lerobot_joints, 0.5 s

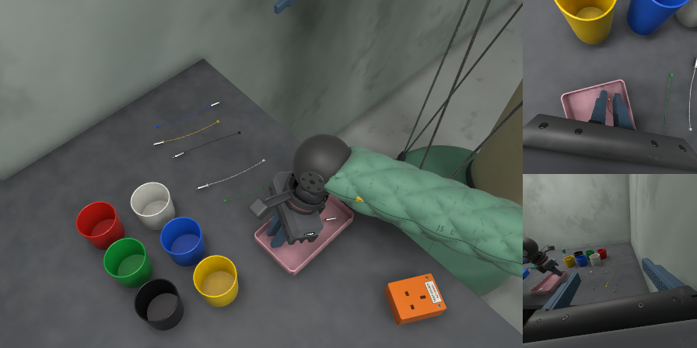R joints -17 15 -9 119 77 -31 111, 592 -115 997, 74 67 -7, 67 -73 8, 110. L joints -1 38 -25 110 18 -75 45, 606 330 820, 36 7 -93, 20 -98 0, 12. Torso joints 930. Camera 627 679 1577, -1 -54 -84, -99 9 -5
{"right_j1.pos": -17.1, "right_j2.pos": 14.7, "right_j3.pos": -8.6, "right_j4.pos": 119.1, "right_j5.pos": 76.6, "right_j6.pos": -30.5, "right_j7.pos": 111.2, "right_grip.pos": 100, "left_j1.pos": -1.2, "left_j2.pos": 37.9, "left_j3.pos": -25.3, "left_j4.pos": 110.4, "left_j5.pos": 18.0, "left_j6.pos": -75.1, "left_j7.pos": 45.3, "left_grip.pos": 11, "t1.pos": 930.3}

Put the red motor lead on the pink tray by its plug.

{"right_j1.pos": -17.1, "right_j2.pos": 14.7, "right_j3.pos": -8.6, "right_j4.pos": 119.1, "right_j5.pos": 76.7, "right_j6.pos": -30.5, "right_j7.pos": 111.2, "right_grip.pos": 100, "left_j1.pos": -1.2, "left_j2.pos": 38.4, "left_j3.pos": -24.7, "left_j4.pos": 112.6, "left_j5.pos": 18.7, "left_j6.pos": -77.1, "left_j7.pos": 45.5, "left_grip.pos": 12, "t1.pos": 930.4}
